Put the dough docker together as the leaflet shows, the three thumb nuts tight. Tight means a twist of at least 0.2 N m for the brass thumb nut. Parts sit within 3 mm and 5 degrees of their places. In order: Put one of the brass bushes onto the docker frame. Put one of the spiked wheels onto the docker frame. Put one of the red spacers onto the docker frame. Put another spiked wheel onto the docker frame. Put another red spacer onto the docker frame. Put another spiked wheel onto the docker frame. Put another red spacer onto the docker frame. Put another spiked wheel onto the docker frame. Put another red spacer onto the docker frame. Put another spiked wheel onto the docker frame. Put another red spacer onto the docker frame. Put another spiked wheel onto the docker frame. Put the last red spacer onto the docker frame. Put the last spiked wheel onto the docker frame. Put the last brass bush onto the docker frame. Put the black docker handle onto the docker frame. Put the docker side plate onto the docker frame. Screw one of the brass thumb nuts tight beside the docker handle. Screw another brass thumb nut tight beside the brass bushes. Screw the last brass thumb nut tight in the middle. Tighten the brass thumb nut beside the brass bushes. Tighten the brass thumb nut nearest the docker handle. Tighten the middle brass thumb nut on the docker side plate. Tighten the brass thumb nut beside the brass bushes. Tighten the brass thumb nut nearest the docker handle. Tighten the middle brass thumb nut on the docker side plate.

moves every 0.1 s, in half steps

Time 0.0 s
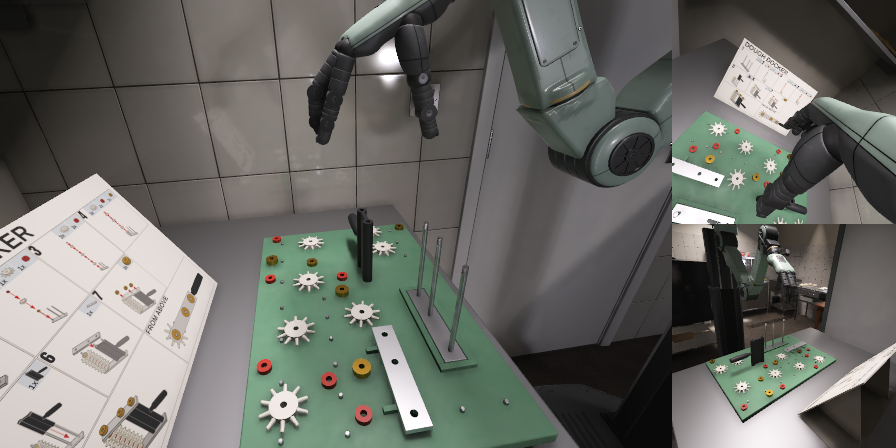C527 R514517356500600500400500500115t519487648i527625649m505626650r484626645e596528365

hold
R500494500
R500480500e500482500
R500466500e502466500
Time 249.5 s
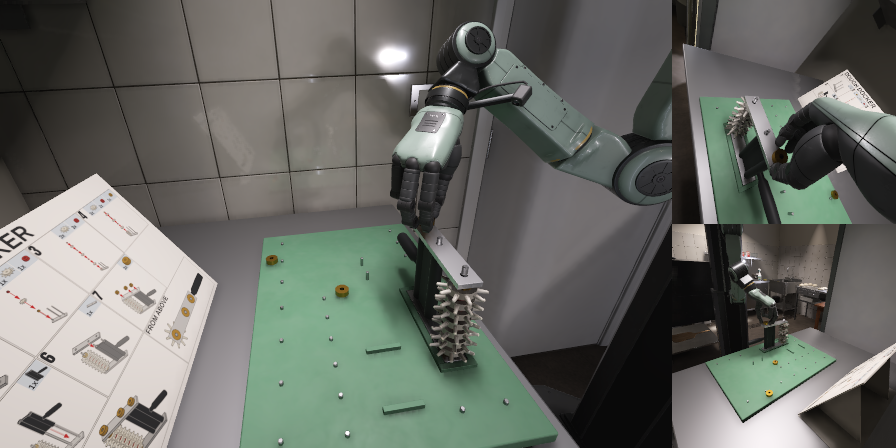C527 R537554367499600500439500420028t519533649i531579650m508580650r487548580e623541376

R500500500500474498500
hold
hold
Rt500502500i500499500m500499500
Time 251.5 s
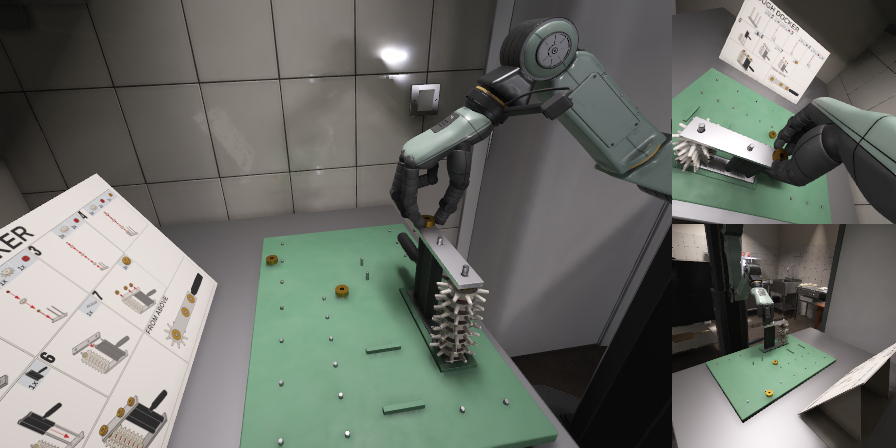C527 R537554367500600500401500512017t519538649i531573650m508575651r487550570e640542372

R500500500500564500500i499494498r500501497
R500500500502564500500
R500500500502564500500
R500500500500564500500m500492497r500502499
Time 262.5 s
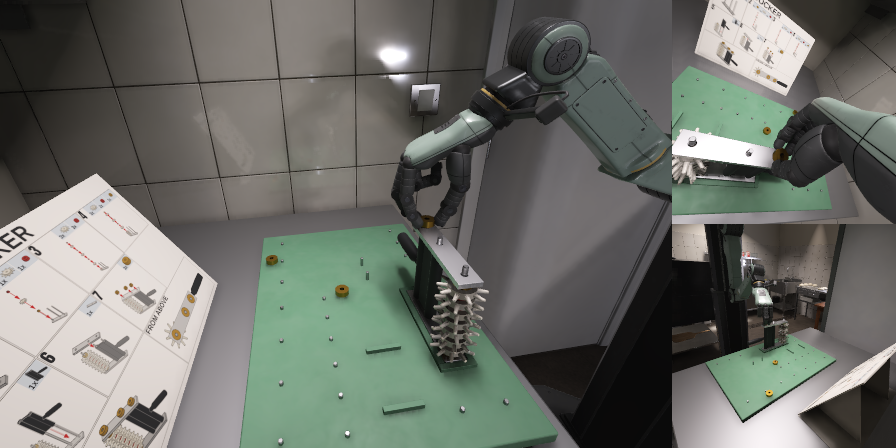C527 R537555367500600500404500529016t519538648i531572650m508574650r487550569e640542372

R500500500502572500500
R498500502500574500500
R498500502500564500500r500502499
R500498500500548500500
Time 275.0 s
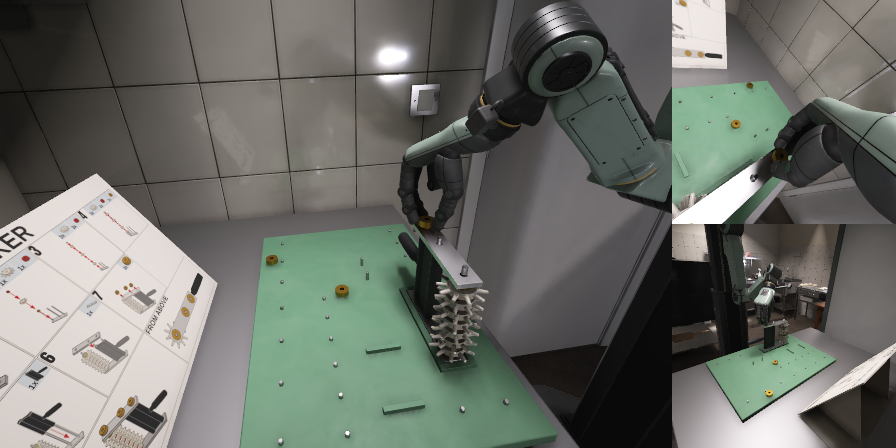C527 R537555367500600500442500581020t519536649i531575651m508575650r487551567e628542368

R500500502500494500500t500499500i500501500m500502500
R500500500500486500500t500495500i500506500m500505500r500499501
R500500500500474500500t500496500i500506499r500498506
R502500500500456500500t500498500i500503499m500502500r500499507
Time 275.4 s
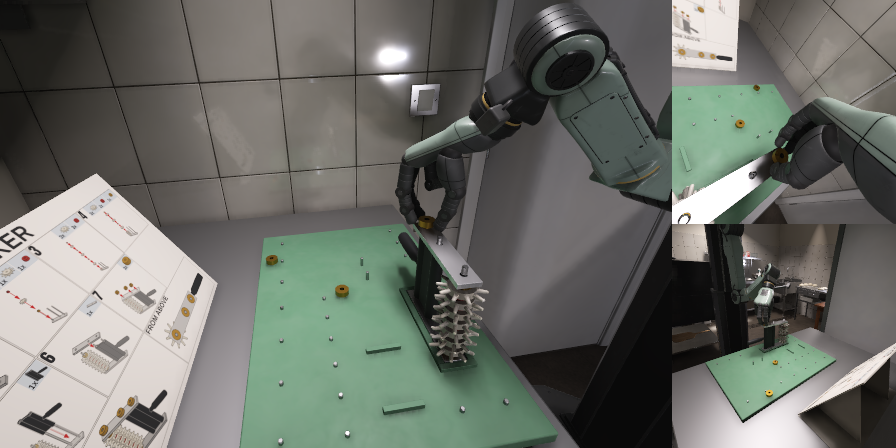C527 R537555367501600501433500574028t519532649i531580650m508580650r487550569e630542369

R502500500498438500500r500500508
R500498502498430500500t500501500r500499506
R500498502500428502500r500499505
R500500500500428502500r500499503
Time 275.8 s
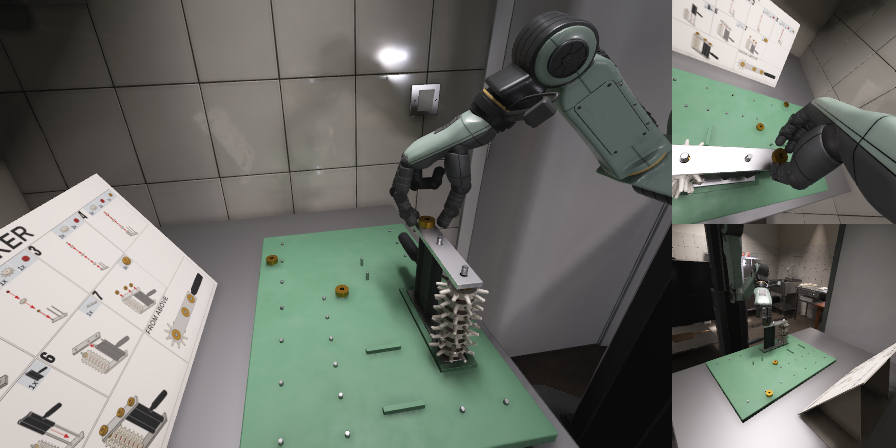C527 R537555368501600501405501532028t519532649i531580650m508580650r487549578e639542372

R500500500498430500500
R500500500498430500500
R500500502498430500500
R500500502500430500500
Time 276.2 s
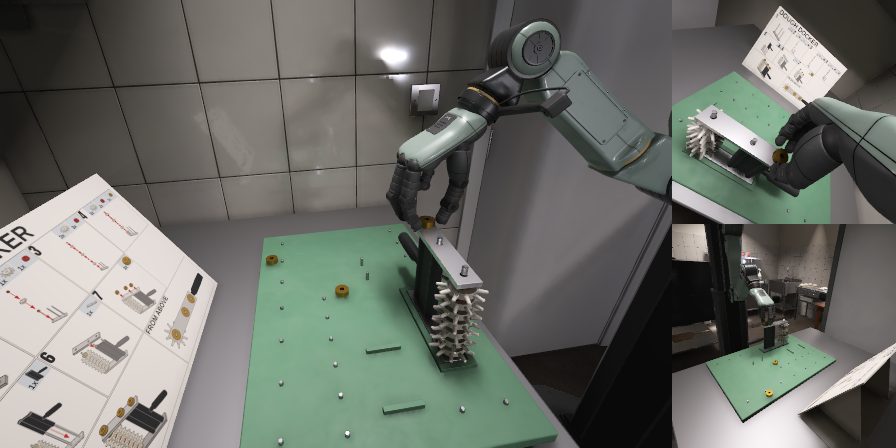C527 R537555367501600500401501486028t519533649i531580650m508580650r487549579e638542372

R500500500500430500500
R500500500498428500500
R498500502498426500500
R498500502500434498500
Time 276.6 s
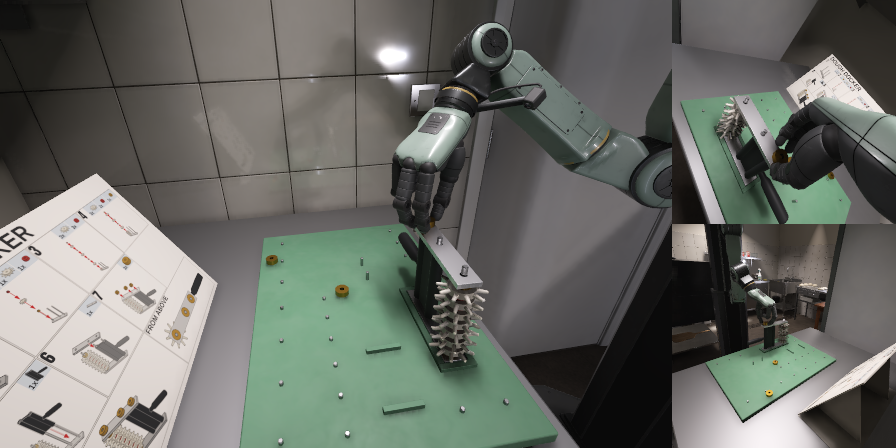C527 R537555368499600500428500431028t519533649i531580650m508580650r487549579e627542375

R500500500500450498500
R500500500500466498500
hold
hold
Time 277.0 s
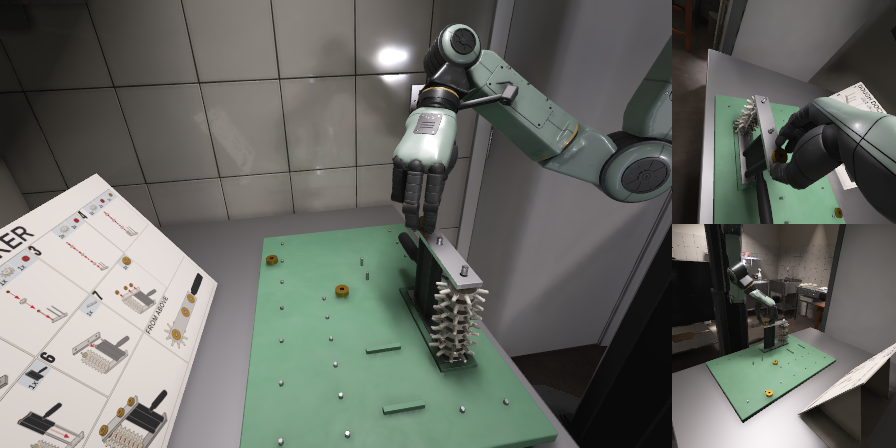C527 R537555368500600500449500414028t519533649i531580650m508580650r487549579e620540377

Rt500502500i500499500m500498500
Rt500506500i500496500m500495500
R500500500500502500500i500496500m500495500
Rt500501500i500496500m500495500
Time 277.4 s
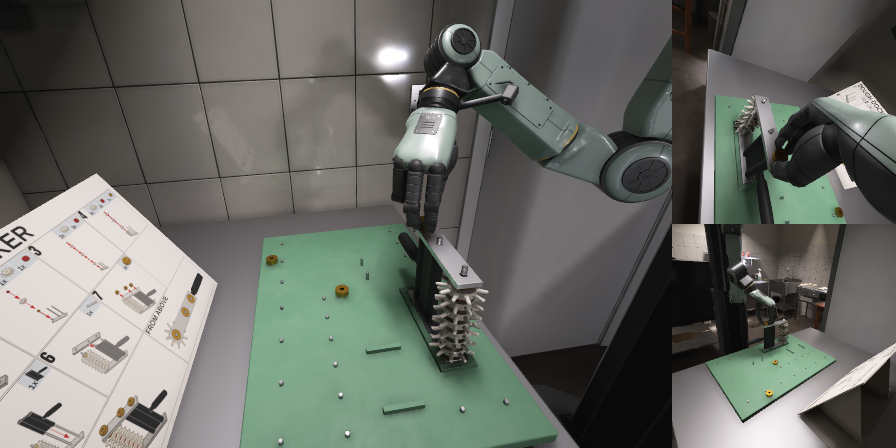C527 R537555368500600500448501414023t519535649i531578650m508576650r487549579e620540377

R500502500500504500500i500496500m500499499
R500502500500508500500i500496500m500500499
R500500500500520500500i500495500
R500500500500534500500t500505499i499500500m500498500
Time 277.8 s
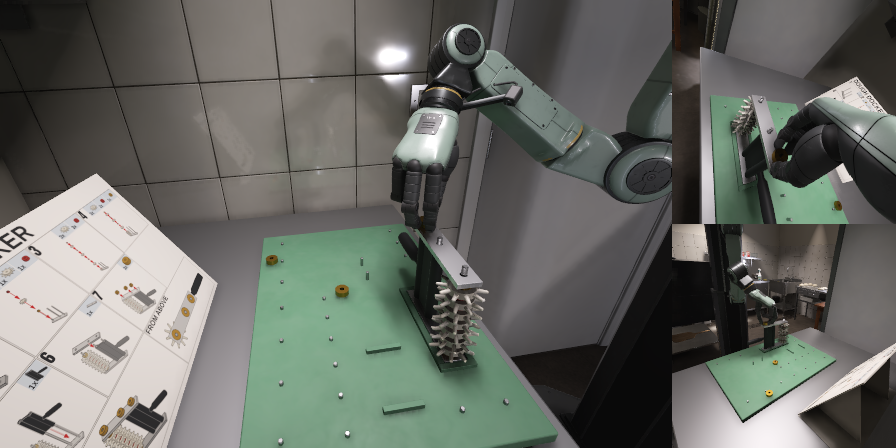C527 R537555368500600500444500417021t519534649i531574650m508576650r487549579e622541376

R502500500500550500500t501509498i499498499m500496499r500500498
R502500502500564500500t501513496i499496498m500494498r500500496
R500500500500572502500t502513496i499494498m500494497
R500500500502574502500t502512497m500493498r500500496
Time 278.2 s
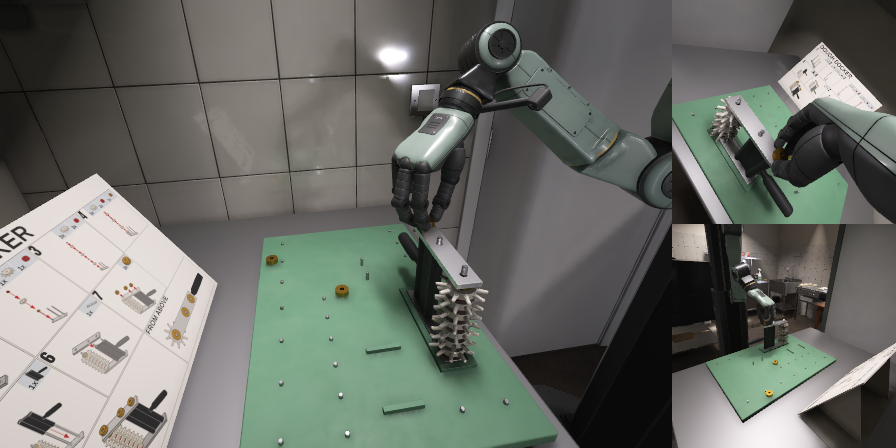C527 R537555368501600500412501453017t519538648i531573650m508575649r487549576e633542373

R500498500502572502500r500500497
R500498500502570502500i499494498r500500497
R500500500500570500500r500501497
R500500500500570500500
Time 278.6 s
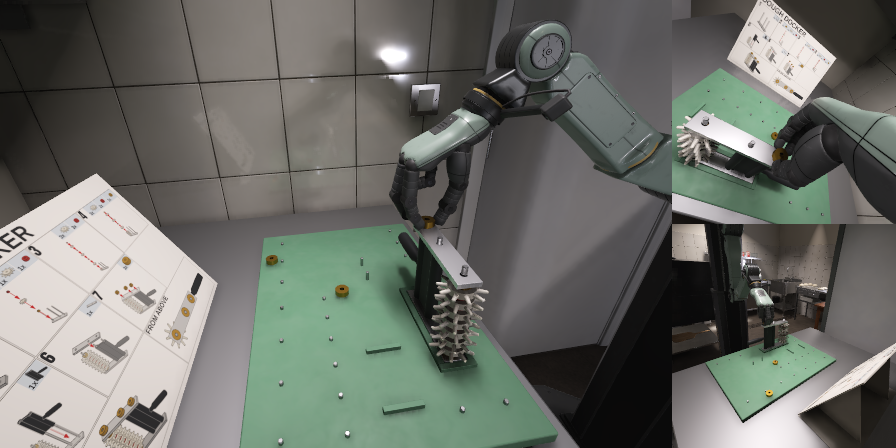C527 R537555368501600500400501506017t519538648i531573650m508574650r487549572e641542372

R500500500500570500500r500501497
R500500500502572500500
R500500500502572500500r500501497
R498500500500572500500
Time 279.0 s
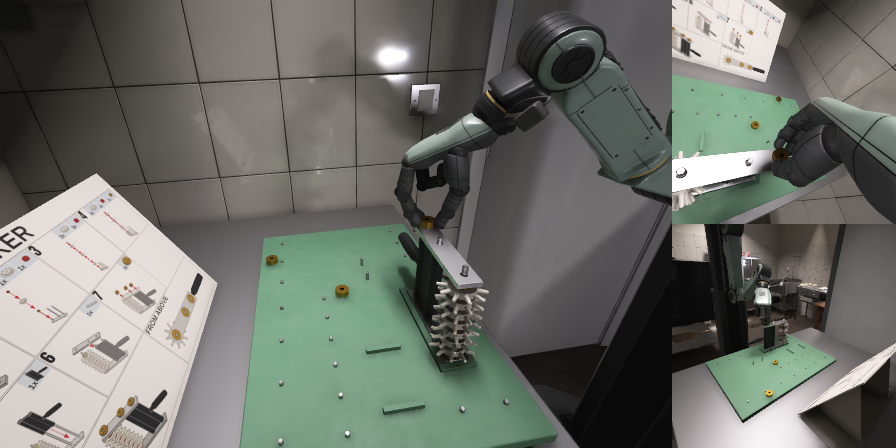C527 R537555368500600500417500556017t519538648i531573650m508574650r487550569e636542371

R498498500500562500500
R500498500500544500500
R500498502500524500500
Rt502510497r500501500
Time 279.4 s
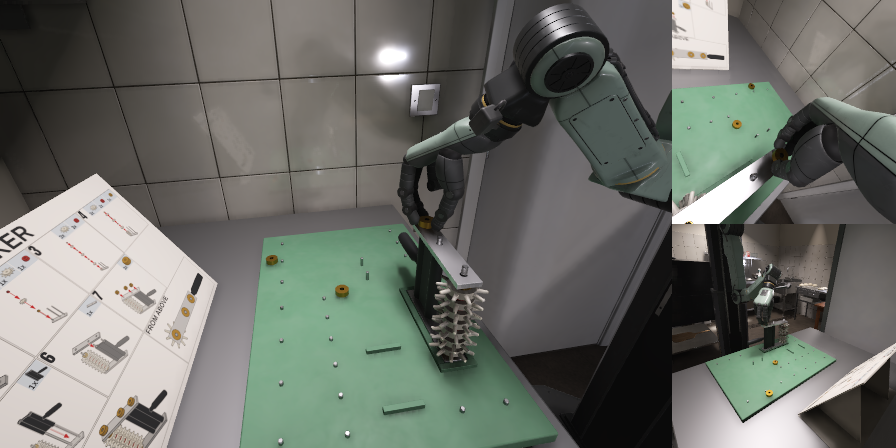C527 R537555367500600500441500581017t519538648i531573650m508574650r487551568e629542368

R500498500500502498500t502508498i499496499m500496498
hold
hold
Rt501507498i499496499
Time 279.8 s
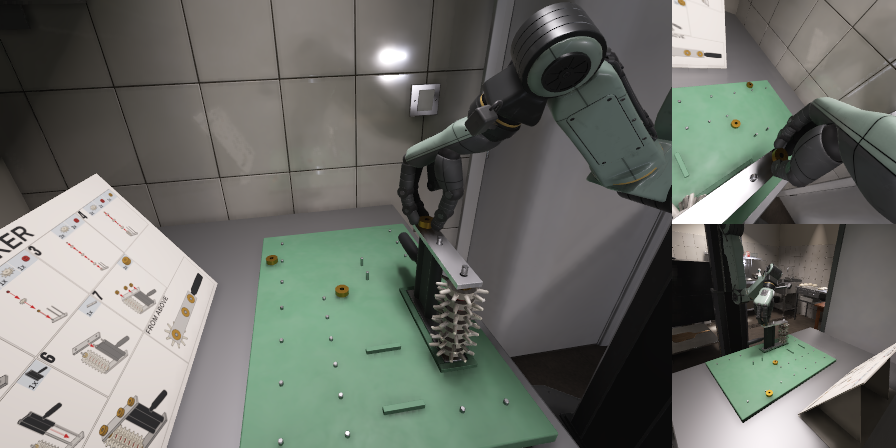C527 R537555367501600500443500582017t519537648i531573650m508574650r487552568e628542368

Rt501503499i500499499m500498499
R500498502500498500500t500499500i500501500m500501500
R500500502500496500500
R500500500500496500500i500501500m500501500
R500500500500494500500t500499500i500501500m500501500
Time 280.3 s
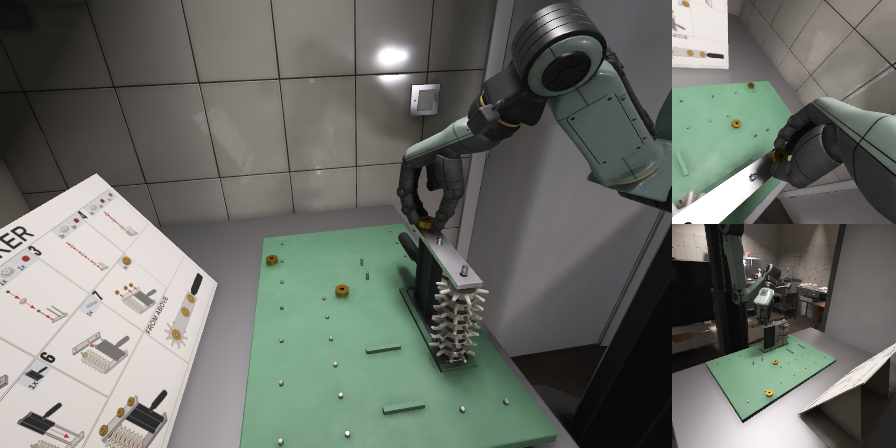C527 R537555368501600500441500581020t519535649i531575650m508575650r487552568e628542368

R500500500500482500500t500498500i500503500m500503500
R500500500500466500500t500496500i500504500m500505500
R502500500500448500500i500503500m500503500
R502500502500434500500t500499500i500502500m500502500r500498504
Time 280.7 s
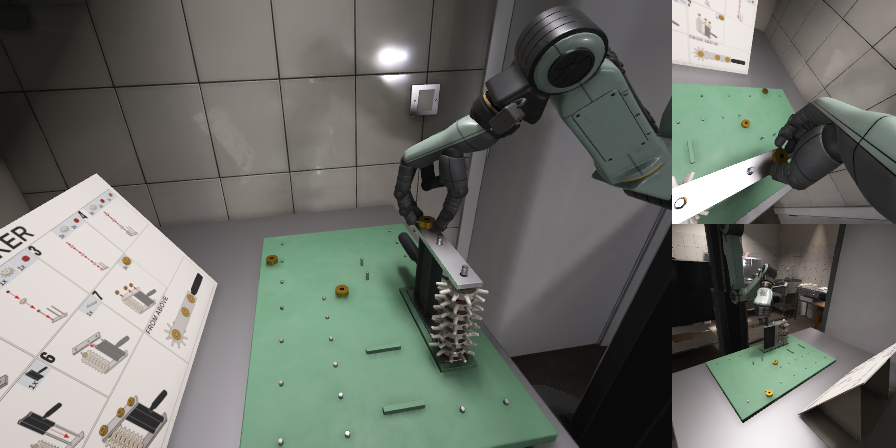C527 R537555367501600500427501568027t519532649i531578650m508579650r487552568e634542370

R502500502500428502500r500499506
R500500500498428502500i499501500r500499506
R500500500498428500500r500499507
R500500500500430500500
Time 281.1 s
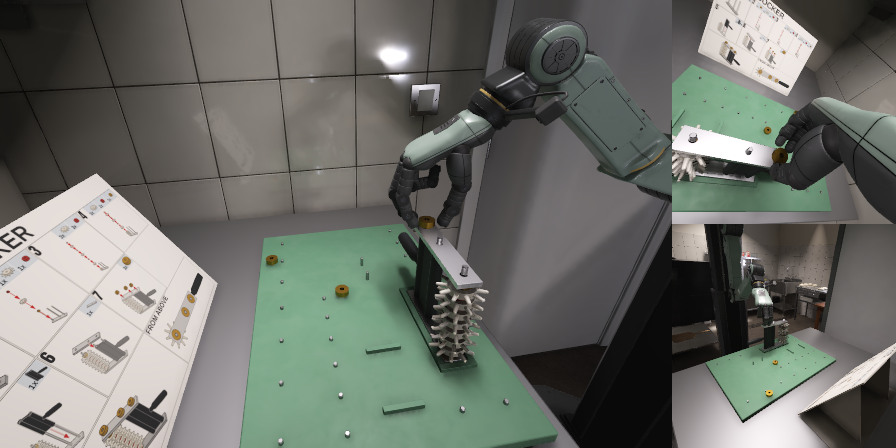C527 R537555368501600500401501514028t519532649i531580650m508580650r487550575e640542372

R500500500500430500500r500499504
R500500500498430500500r500499502
R500500502498430500500
R500500502498428500500r500500501
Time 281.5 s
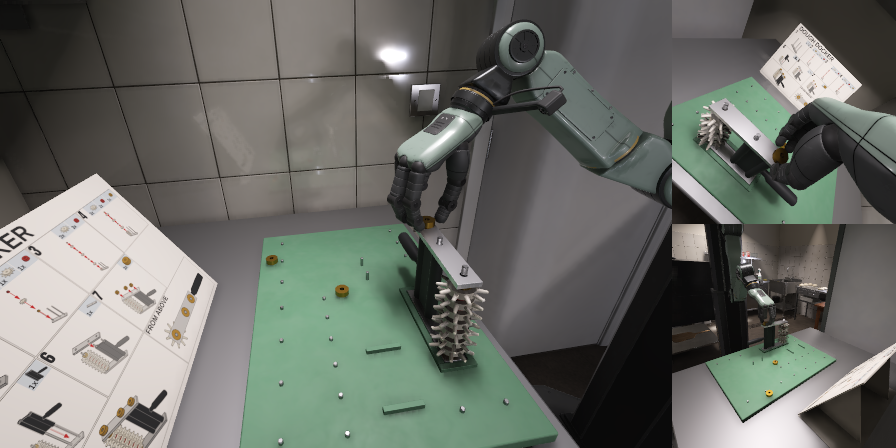C527 R537555368500600501405501467028t519532649i530580650m508580650r487548579e635542372

R500500500498428500500
R498500500500428498500
R498500502500440498500
R500500502500456498500
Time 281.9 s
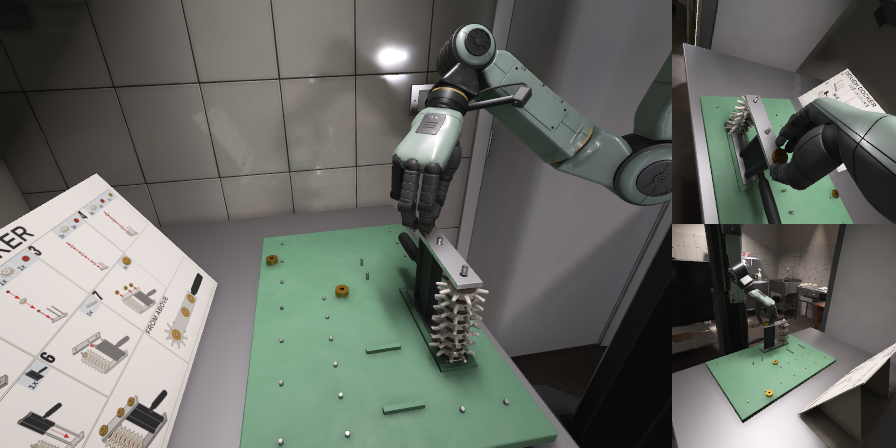C527 R537555368500600500439500421028t519532649i530580650m508580650r487549580e623541376

R502500500500474498500
hold
hold
Rt500501500m500499500
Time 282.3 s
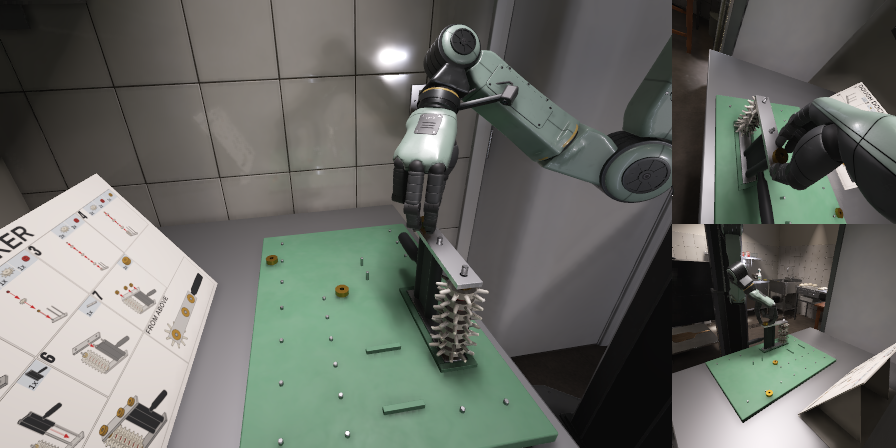C527 R537555368500600500449500414028t519532649i530580650m508580650r487549580e620540377

Rt500505500i500496500m500495500
R500500498500502500500t500505500
R500500498500504500500t500505500i500496500m500495500
R502500500500504500500t500499500i500496500m500495500
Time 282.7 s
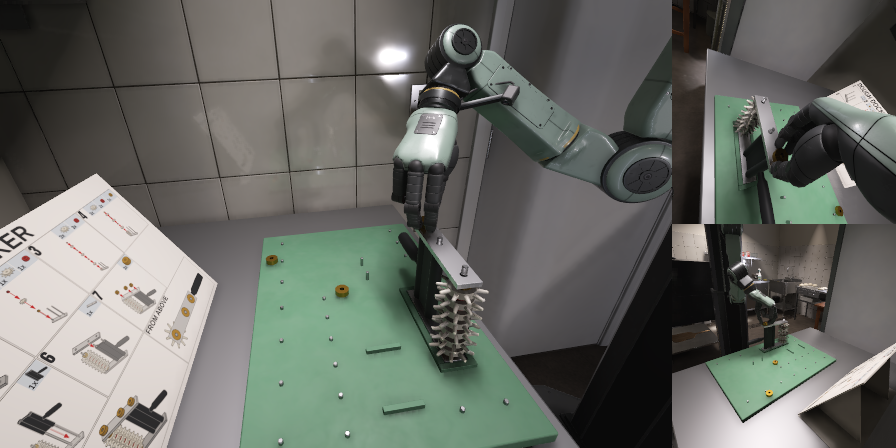C527 R537555368500600500447500415021t519535649i530576650m508575650r487549580e620540377

R502500500500506500500i500496500m500499500
R500502500500516500500t500502499i501500500m500498499
R500502500500530500500t501509498i500499499m500497498r500500499
R502500500500546500500t501513497i499497499m499494498r500500496
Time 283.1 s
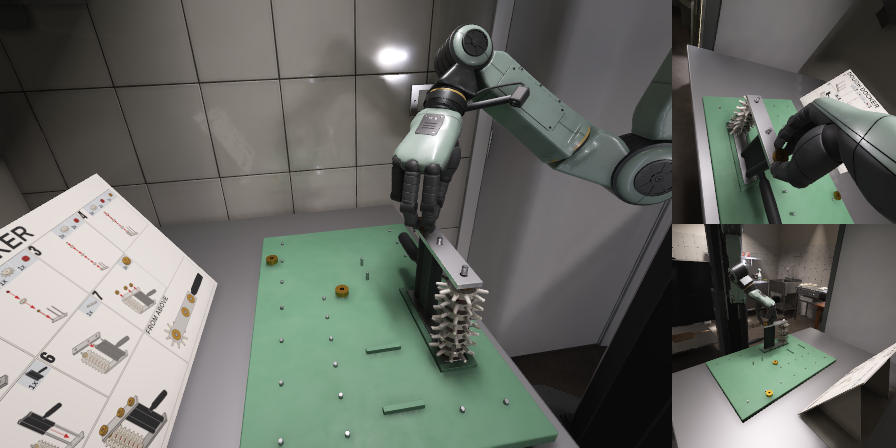C527 R537555368501600500437500422020t519535649i531574650m509575650r487549580e624541376

R502500500500558500500t502515496i499495498m499493497
R500500500500562502500t502512497r500500496
R500500498502564502500t502512497m500492497r500500497
R500498500502564500500r500500497
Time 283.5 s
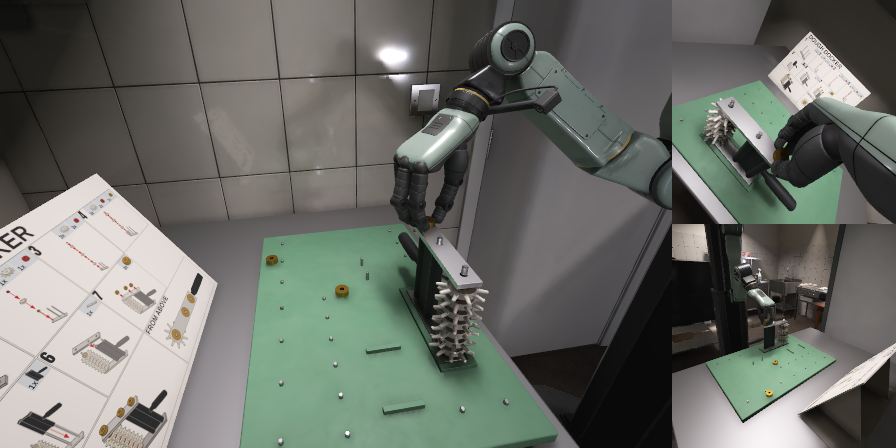C527 R537555367501600500409501458018t519537648i531574649m508575650r487549575e635542373

R500498500500564500500r500500497
R500500500500564502500r500501497
R502500500502564502500
R502498500502564500500r500501497
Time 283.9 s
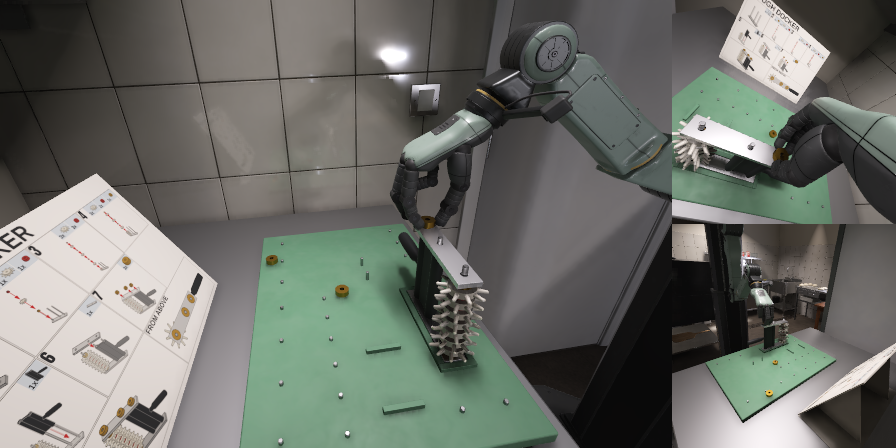C527 R537555367500600500400500506018t519537648i531574649m508575650r487549571e641542372

R500498500500564500500
R498500500500564500500
R498500500500564500500t501512497r500501498
R500498500502564500500
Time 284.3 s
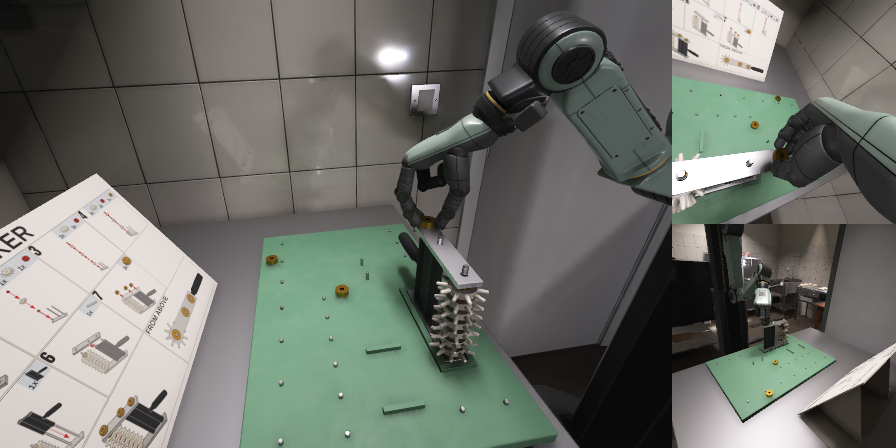C527 R537555367500600500415500552018t519537648i531574649m508575650r487550568e637542371

R500498500502562500500
R500500500500550500500
R500500500500536500500
R500498500500518498500
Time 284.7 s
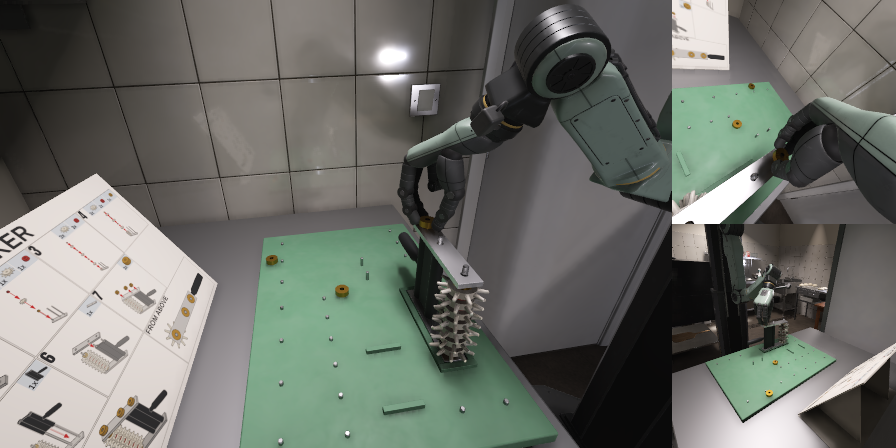C527 R537555367500600500442500581018t519537648i531574649m508575650r487551567e629542369

Rt500508498i499497500m499494498r499501500
R500498502500500500500
hold
Rt500507498i500498499m500495498
Rt500502500i500499500m500499500
Rt501500500i500501500m500501500
R500500500500498500500t501500500
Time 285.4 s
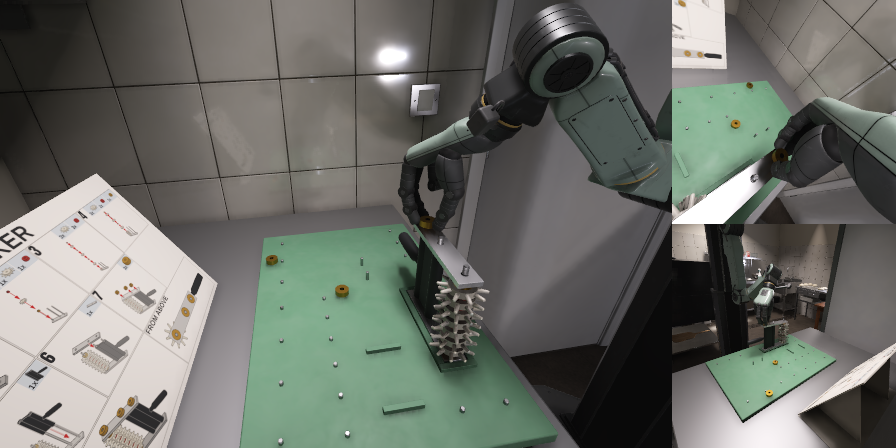C527 R537555367500600500442500582020t519535649i531574650m508575651r486552567e628542368

Rt500500499i500502500m500501500
R502500500500496500500t499499500m500501500
R502500500500492500500t499497500i500503500m500503500
R500500500500482500500i500503500m500503500
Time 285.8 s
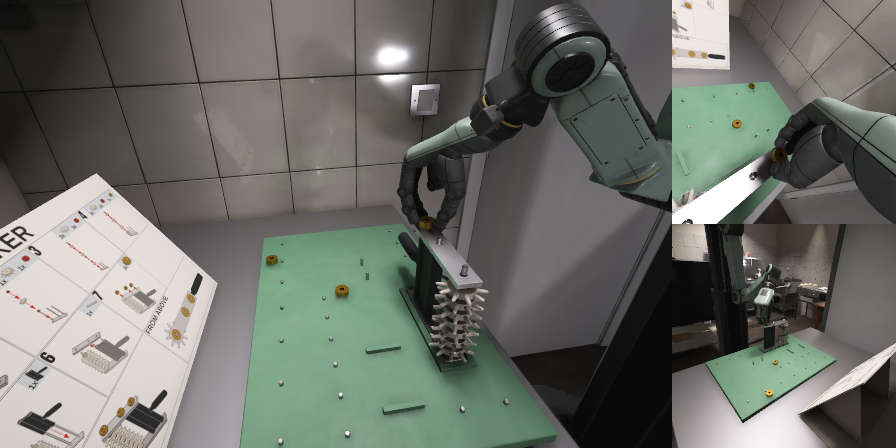C527 R537555367500600500439500580024t519534649i531577650m508577651r486552567e629542369

R500500500500468500500
R500500500500448500500m500502500r501498505
R502500500500434500500t501500500m500501499r501499506
R502500502500428500500r500499506
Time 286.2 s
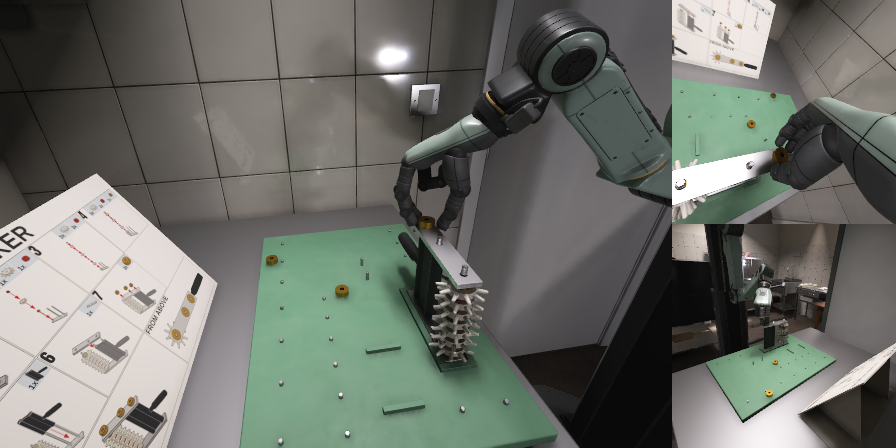C527 R537555367501600501415500553028t519532649i531579650m508580650r487550571e637542371

R500498502498426500500r500499506
R500500500498428500500r500499506
R500500500500430502500r500499505
R500500500500432502500
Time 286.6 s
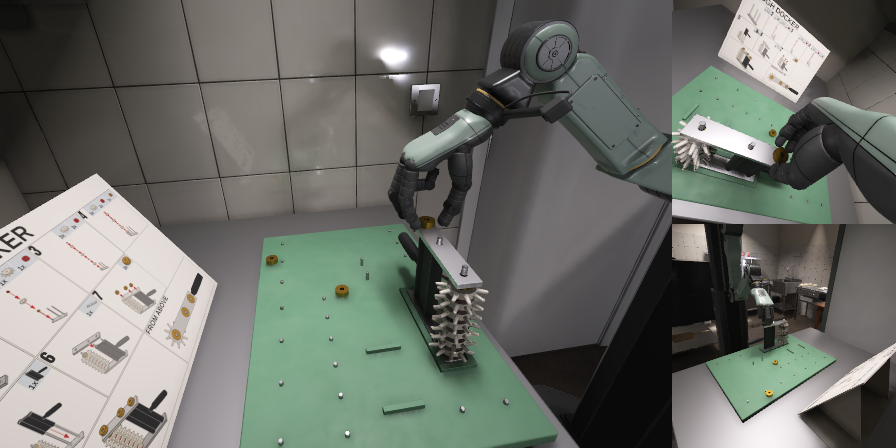C527 R537555367501600501400501507028t519532649i531579650m508580650r487549578e641542372

R500500500498432500500r500499501
R500500502498430498500
R498500502500428500500
R498500500500426500500
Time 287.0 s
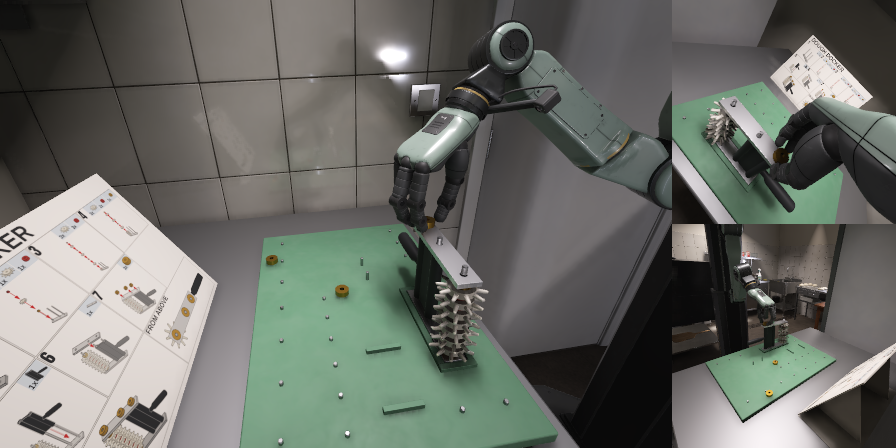C527 R537555368500600501414500449028t519532649i531579650m508580650r486548580e633542373

R500500500500428498500
R500500502498440498500
R500500502498454498500
R500500500500474498500
